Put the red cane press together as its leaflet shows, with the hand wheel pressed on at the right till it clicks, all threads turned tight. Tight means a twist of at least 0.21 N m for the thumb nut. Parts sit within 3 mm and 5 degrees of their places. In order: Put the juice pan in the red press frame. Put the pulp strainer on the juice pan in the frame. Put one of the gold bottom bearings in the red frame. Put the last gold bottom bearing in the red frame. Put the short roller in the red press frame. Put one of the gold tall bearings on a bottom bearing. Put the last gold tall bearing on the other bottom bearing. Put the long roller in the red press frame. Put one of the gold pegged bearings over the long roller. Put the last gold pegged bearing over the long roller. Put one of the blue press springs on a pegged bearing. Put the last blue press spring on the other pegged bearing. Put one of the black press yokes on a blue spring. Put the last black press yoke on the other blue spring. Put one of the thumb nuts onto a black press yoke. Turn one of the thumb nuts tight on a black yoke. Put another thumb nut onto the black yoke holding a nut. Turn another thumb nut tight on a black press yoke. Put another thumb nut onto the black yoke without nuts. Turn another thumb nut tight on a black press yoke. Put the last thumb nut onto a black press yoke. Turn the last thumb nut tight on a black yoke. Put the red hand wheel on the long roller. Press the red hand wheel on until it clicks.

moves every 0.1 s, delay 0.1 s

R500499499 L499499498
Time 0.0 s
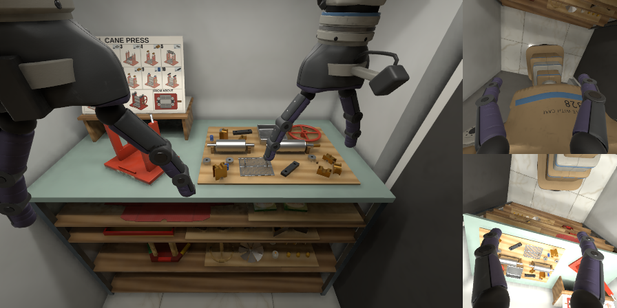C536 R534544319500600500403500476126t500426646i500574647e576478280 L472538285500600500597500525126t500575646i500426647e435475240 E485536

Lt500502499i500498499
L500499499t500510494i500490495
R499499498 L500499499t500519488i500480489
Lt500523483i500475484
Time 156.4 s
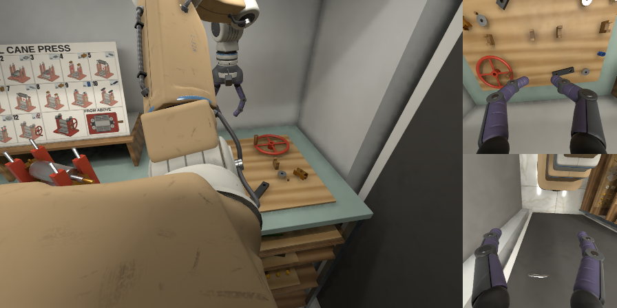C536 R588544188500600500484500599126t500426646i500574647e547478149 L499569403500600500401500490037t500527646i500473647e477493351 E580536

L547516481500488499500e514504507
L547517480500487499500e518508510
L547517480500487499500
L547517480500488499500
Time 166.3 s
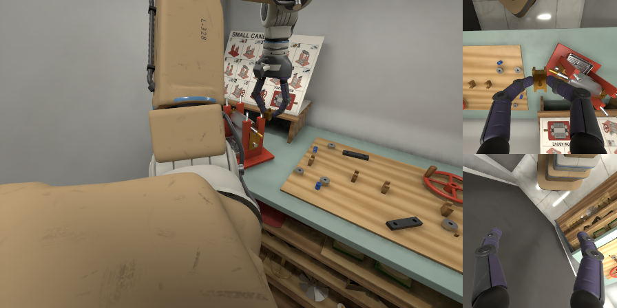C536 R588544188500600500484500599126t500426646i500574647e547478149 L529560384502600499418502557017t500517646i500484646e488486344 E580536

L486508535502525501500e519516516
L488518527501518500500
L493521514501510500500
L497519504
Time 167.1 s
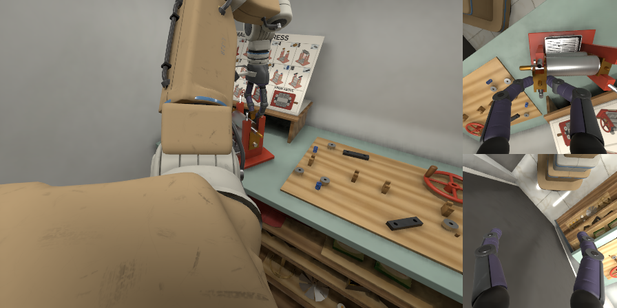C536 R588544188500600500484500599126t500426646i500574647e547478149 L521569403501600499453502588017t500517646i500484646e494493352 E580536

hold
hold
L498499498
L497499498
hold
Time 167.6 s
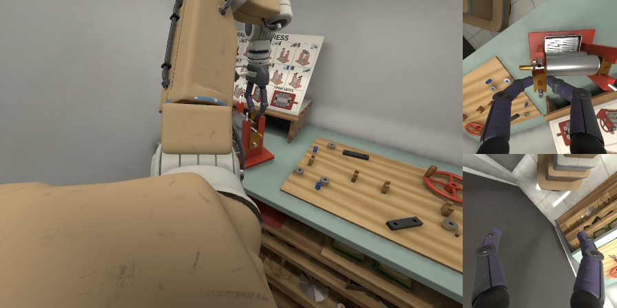C536 R588544188500600500484500599126t500426646i500574647e547478149 L521569403501600499453502588017t500517646i500484646e493493352 E580536

hold
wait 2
L499499499
L499500499500499500500
L499501499
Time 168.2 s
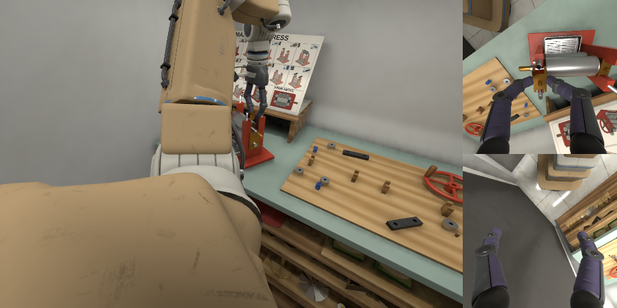C536 R588544188500600500484500599126t500426646i500574647e547478149 L521570403501600499453502588017t500517646i500484646e493493352 E580536

L499502498
L499502498
L499502498
L499502499
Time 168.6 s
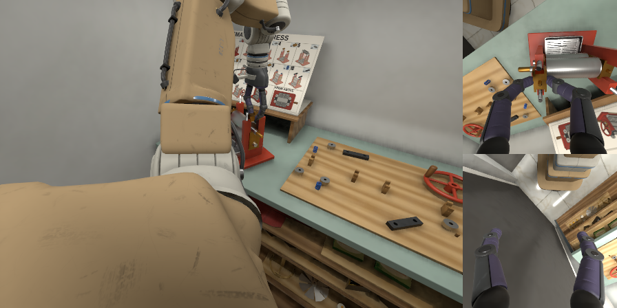C536 R588544188500600500484500599126t500426646i500574647e547478149 L521571403501600499452502588017t500517646i500484646e492494352 E580536

L499503499
L499503498
L499503498
L499503499
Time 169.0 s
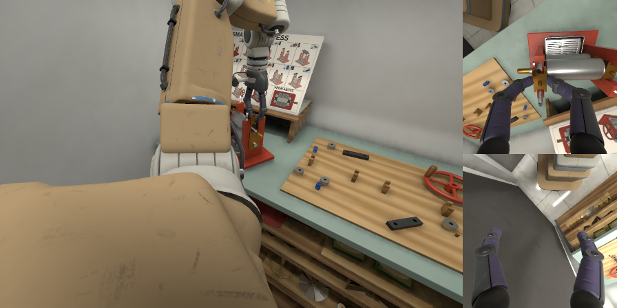C536 R588544188500600500484500599126t500426646i500574647e547478149 L521573403501600499452502588017t500517646i500484646e492495353 E580536

L499503499
L499502498
L499502498
L499503499
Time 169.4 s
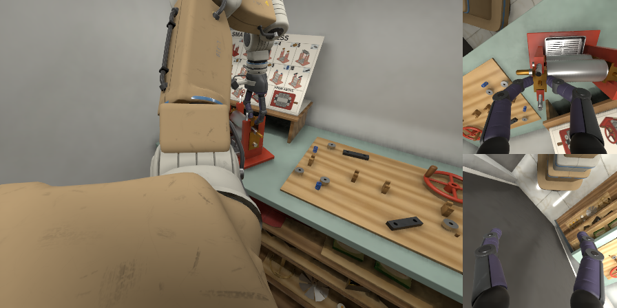C536 R588544188500600500484500599126t500426646i500574647e547478149 L521575403501600499452502588017t500517646i500484646e491496354 E580536

L500502499
hold
L498498499
hold
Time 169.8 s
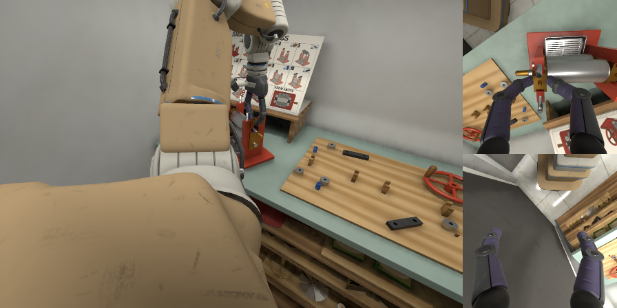C536 R588544188500600500484500599126t500426646i500574647e547478149 L521576403501600499452502588017t500517645i500484646e491496355 E580536

L499498499
hold
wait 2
Lt500492497i500514494
Lt500499500i500502500
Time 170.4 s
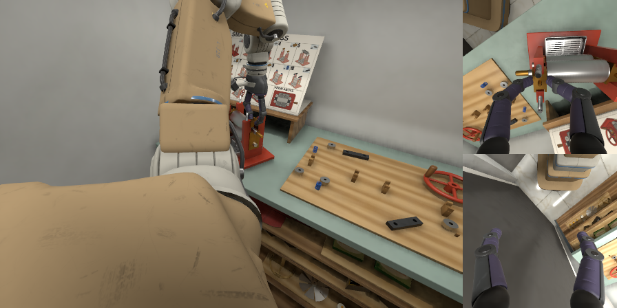C536 R588544188500600500484500599126t500426646i500574647e547478149 L521576403501600499452502588017t500517645i500484646e491496355 E580536

Lt500502500i500498500
Lt500504500i500496500
Lt500506500i500495500
L499499498t500507500i500494500
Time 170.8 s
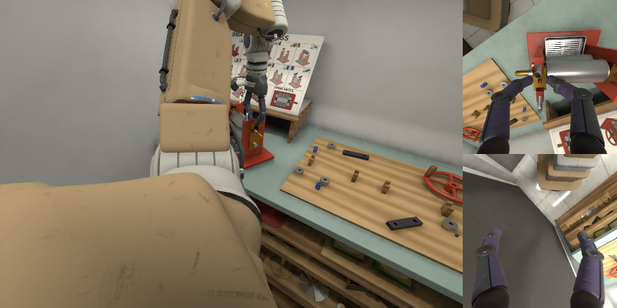C536 R588544188500600500484500599126t500426646i500574647e547478149 L521576403501600499452502588022t500519646i500481647e491496354 E580536

Lt500505500i500496500
Li500498500
Lt500502501
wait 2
L499487499
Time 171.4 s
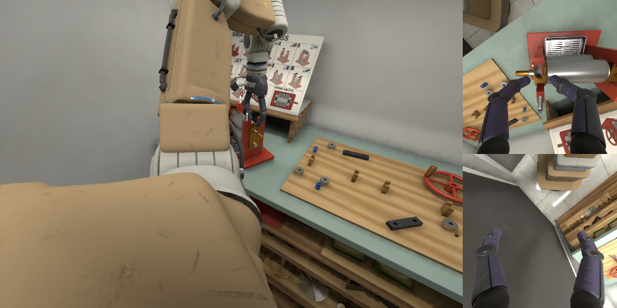C536 R588544188500600500484500599126t500426646i500574647e547478149 L521576403501600499452502588032t500525646i500476647e490496355 E580536

L500474498t500501500i500501500
L504464494t500495498i500507498
L511460488500498500500t500499500i500501500
L523472479500495500500t500494499i500508498
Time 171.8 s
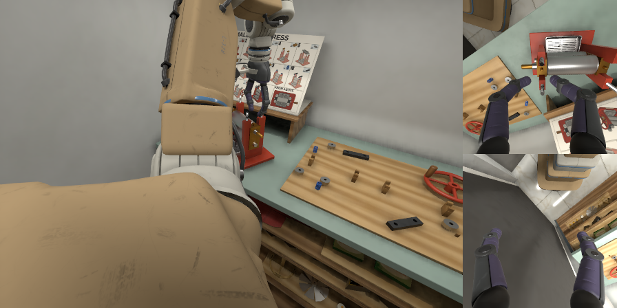C536 R588544188500600500484500599126t500426646i500574647e547478149 L522565402501600499452501588028t500524645i500479646e494492351 E580536

L533488472500493500500t500501501i500499501
L536498469500492500500t500500501i500498501
L537501468500491500500
L537506468499492500500
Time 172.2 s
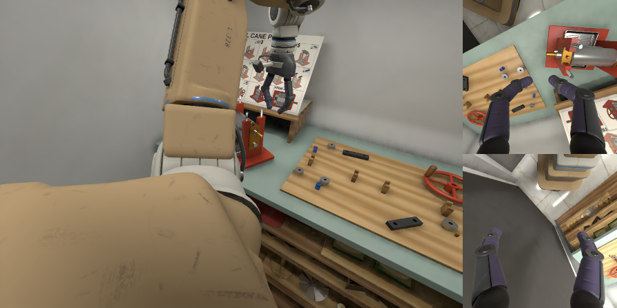C536 R588544188500600500484500599126t500426646i500574647e547478149 L537560390501600500443500582027t500523646i500479646e498488346 E580536

L536512469499492499500
L533520471500492499500
L531526473500491499500
L528530476499491499500
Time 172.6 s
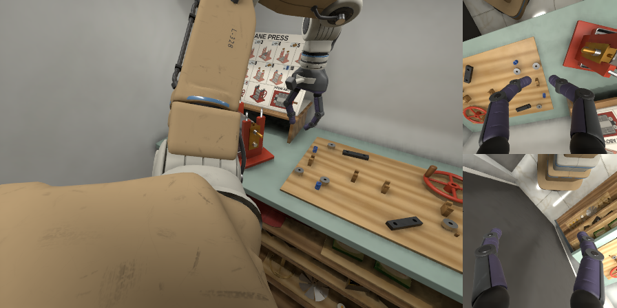C536 R588544188500600500484500599126t500426646i500574647e546478149 L550566379500600500434500575029t500523647i500478647e503490347 E580536

L526534478499492499500
L525537479500492499500
L523538480500492499500
L519536483500492499500
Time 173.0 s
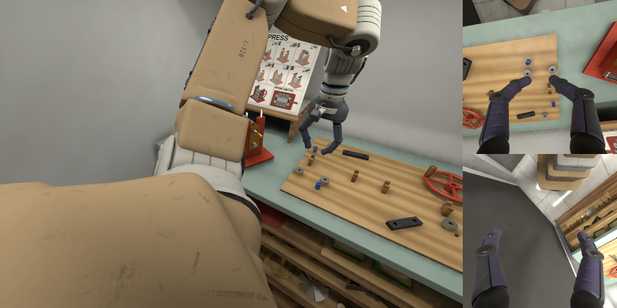C536 R588544188500600500484500599126t500426646i500574647e546478149 L564583368500600500424500565029t500523647i500478647e510497351 E580536

L514531487500494499500
L508526492500496499500
L504519496
L501510498
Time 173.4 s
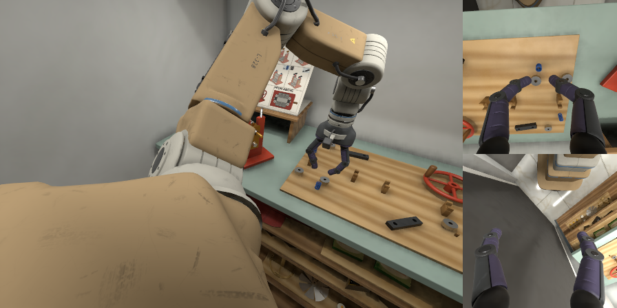C536 R588544188500600500484500599126t500426646i500574647e546478149 L569596364500600500419500559029t500523647i500478647e518504353 E580536

hold
hold
L499498499
hold
hold
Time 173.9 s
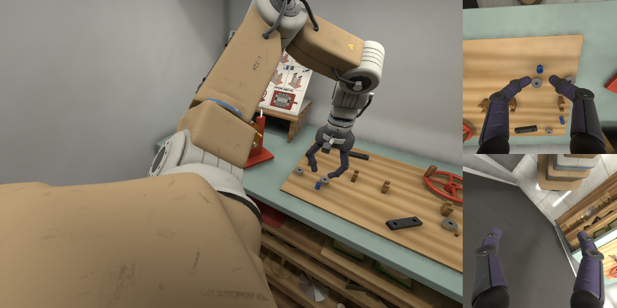C536 R588544188500600500484500599126t500426646i500574647e546478149 L569598364500600500419500559029t500523647i500478647e518505354 E580536

L500498499
L501498499
hold
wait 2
L497511499
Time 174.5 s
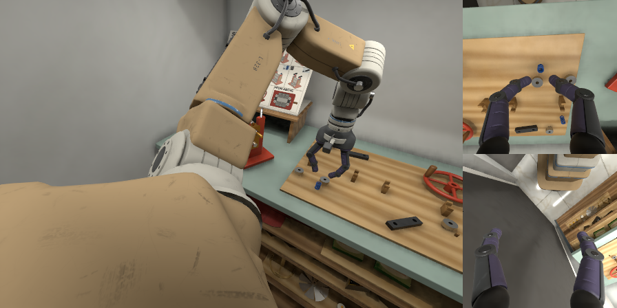C536 R588544188500600500484500599126t500426646i500574647e546478149 L570598364500600500419500559029t500523647i500478647e519505354 E580536

L497523499
L497522499500499501500
L498514499
L499510499
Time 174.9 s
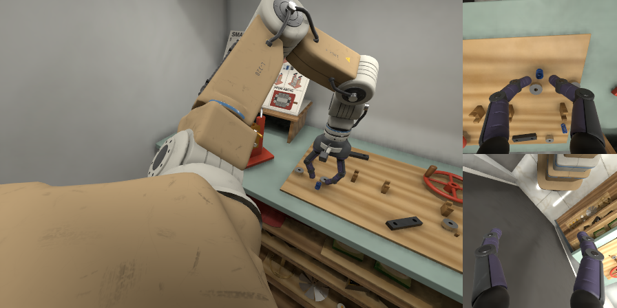C536 R588544188500600500484500599126t500426646i500574647e546478149 L569606364500600500419500558029t500523647i500478647e520509355 E580536

L499508499t500498499i500501499
L499506499t500494498i500507498
L499503499t500498500i500501500
L499501499t500494498i500508498
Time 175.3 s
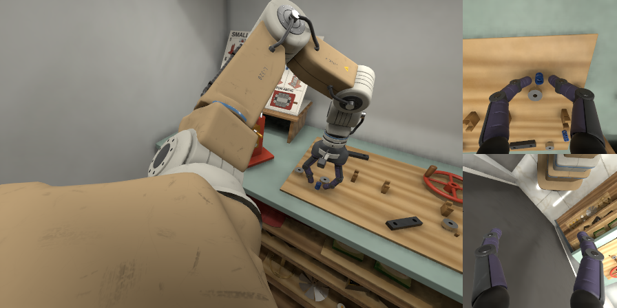C536 R588544188500600500484500599126t500426646i500574647e546478149 L569610364499600500419499558028t500523646i500478646e521511356 E580536

L499499499t500501500i500499500
Li500499501
Lt500502501
Lt500497501i500503501
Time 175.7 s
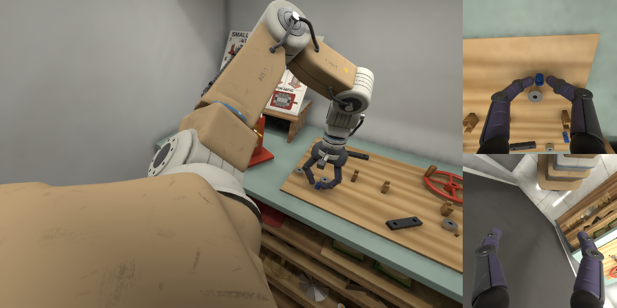C536 R588544188500600500484500599126t500426646i500574647e546478149 L569611364500600500419500558020t500519645i500482646e521512356 E580536

hold
Lt500496500i500505500
Lt500495500i500505500
Lt500495500i500505500
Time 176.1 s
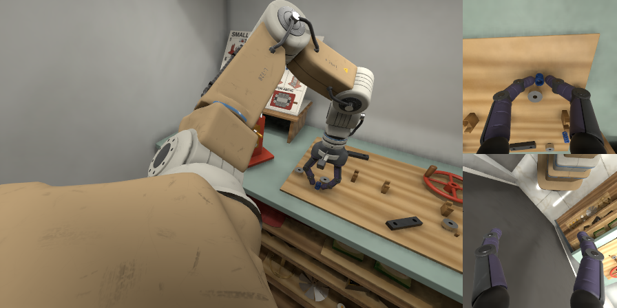C536 R588544188500600500484500599126t500426646i500574647e546478149 L569611364500600500419500558016t500517646i500484647e521512356 E580536

Lt500498500i500502500
Lt500498499i500505498
Lt500496497i500508496
Lt500496498
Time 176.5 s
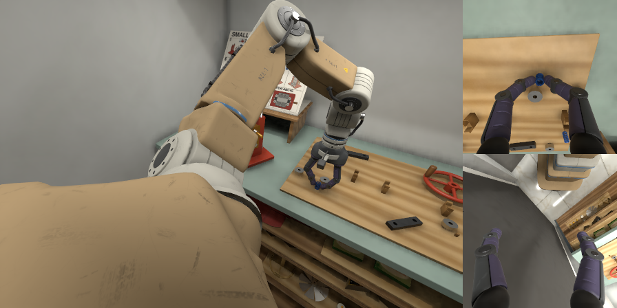C536 R588544188500600500484500599126t500426646i500574647e546478149 L569611364500600500419500558012t500514647i500486647e521512356 E580536

Lt500494498i500508497
hold
hold
L500494499
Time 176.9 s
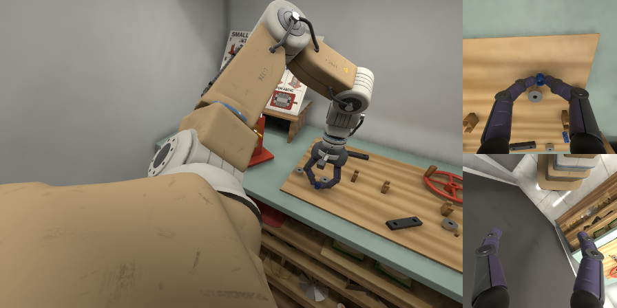C536 R588544188500600500484500599126t500426646i500574647e546478149 L569611364500600500419500558011t500514646i500487646e521512356 E580536

L500489499
L499480499
L498471499
L496458501500502500500
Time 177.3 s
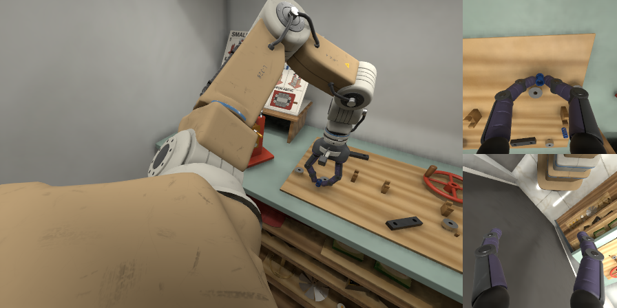C536 R588544188500600500484500599126t500426646i500574647e546478149 L569608364500600500419500558011t500514646i500487646e520509355 E580536

L493450503500503500500
L486448509500505500500
L479451515500508500500
L475454519500509501500
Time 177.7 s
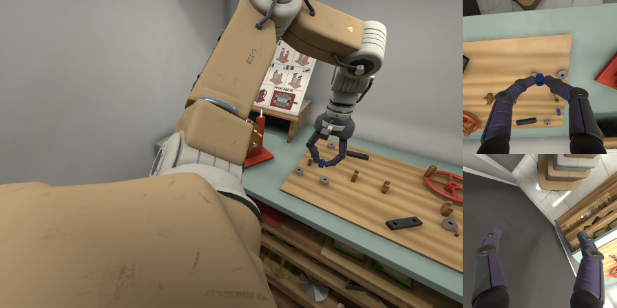C536 R588544188500600500484500599126t500426646i500574647e546478149 L566587366500600500421500562010t500514646i500487646e514500352 E580536

L472455521501509501500
L469458522501509501500
L467462524501510501500
L464470527501510501500
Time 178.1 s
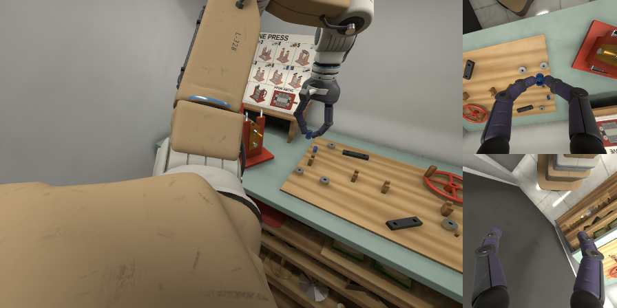C536 R588544188500600500484500599126t500426646i500574647e546478149 L555569376501600500430500572010t500514646i500487646e505491348 E580536

L461477529501509501500
L457484532501509501500
L457491533501509501500
L457497533501509501500
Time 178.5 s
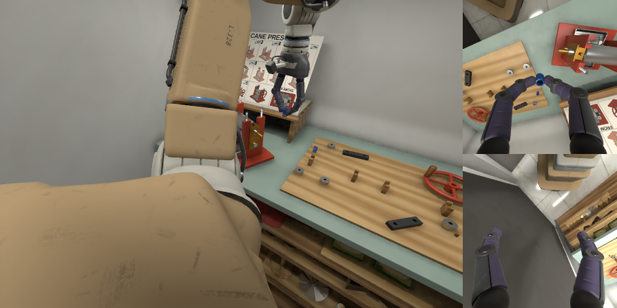C536 R588544188500600500484500599126t500426646i500574647e547478149 L538559389501600501441500581010t500514646i500487646e499487345 E580536

L458503531501509501500
L469516522501506501500
L482528512501503500500
L492528505501502500500
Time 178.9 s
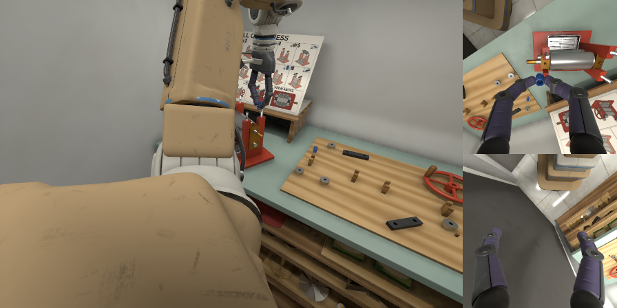C536 R588544188500600500484500599126t500426646i500574647e547478149 L523560401501600500451500587010t500514646i500487646e496490349 E580536

L497522500
L499510498
L500502498
L499499499
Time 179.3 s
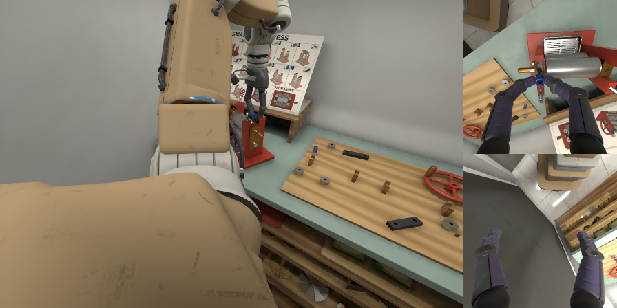C537 R588544188500600500484500599126t500426646i500574647e547478149 L521572403501600501453500588010t500514646i500487646e491494353 E580536

hold
hold
hold
hold
L500500499
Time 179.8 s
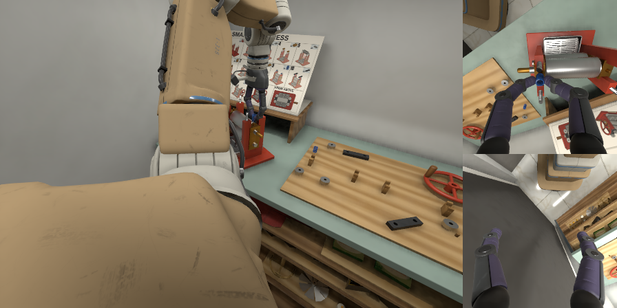C536 R588544188500600500484500599126t500426646i500574647e547478149 L521572403501600501453499588010t500514646i500487646e491494353 E580536

L500501499
L499502499
L499502499
L499502499
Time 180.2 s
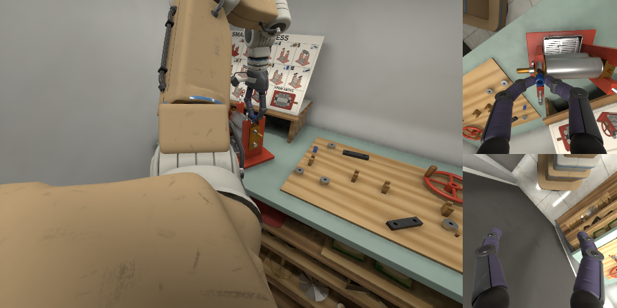C536 R588544188500600500484500599126t500426646i500574647e547478149 L521573403501600501453499588010t500514646i500487646e491495353 E580536

L499503499
L499503498
L499502498
L499502499
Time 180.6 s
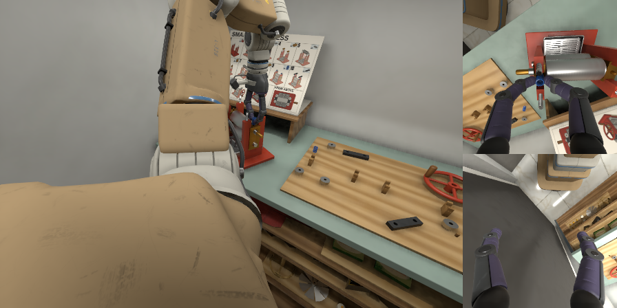C536 R588544188500600500484500599126t500426646i500574647e547478149 L521575403501600501453499588010t500514646i500487646e490496354 E580536

L499501499
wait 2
Lt500496498i500506498
Lt500499500i500502500
Lt500501500i500499500
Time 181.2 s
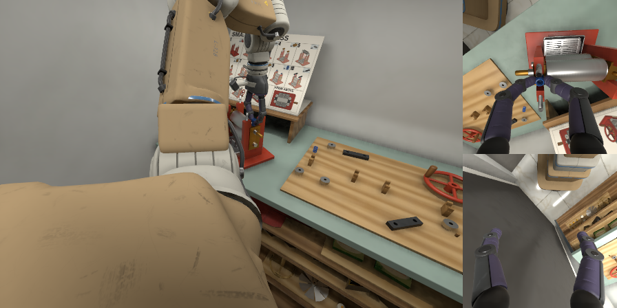C536 R588544188500600500484500599126t500426646i500574647e547478149 L521576403501600501453499588011t500514646i500487647e490496354 E580536

Lt500503500i500497500
Lt500505500i500495500
L499499499t500506500i500493500
Lt500504500i500495500
hold
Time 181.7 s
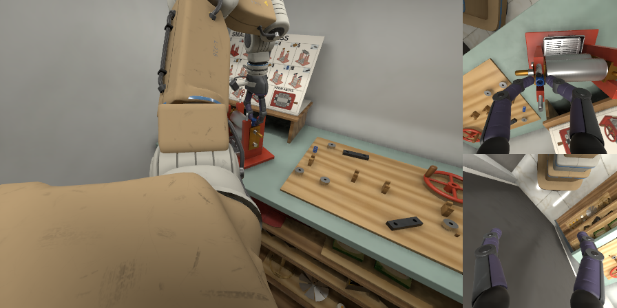C536 R588544188500600500484500599126t500426646i500574647e547478149 L521576403501600501453499588018t500518646i500483647e490496354 E580536

L499497498
L499490498
L499481498
L499475499
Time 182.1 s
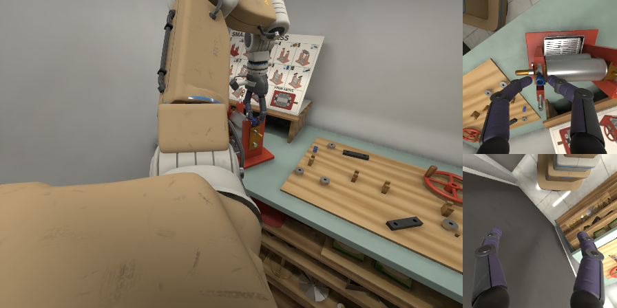C536 R588544188500600500484500599126t500426646i500574647e547478149 L521575403501600501453499588025t500521646i500479647e490496354 E580536

L500474499
L502478499
L503483499
L502491499
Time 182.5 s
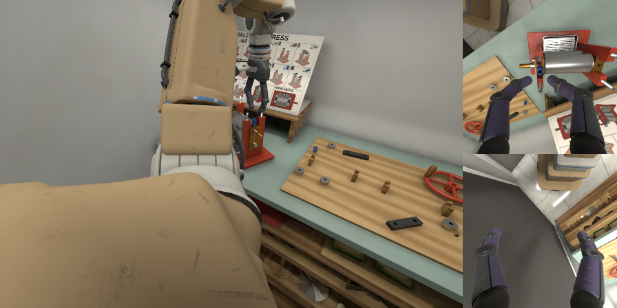C536 R588544188500600500484500599126t500426646i500574647e547478149 L521565404501600501453499588025t500521646i500479647e494492350 E580536

L500496499
hold
hold
B500501499
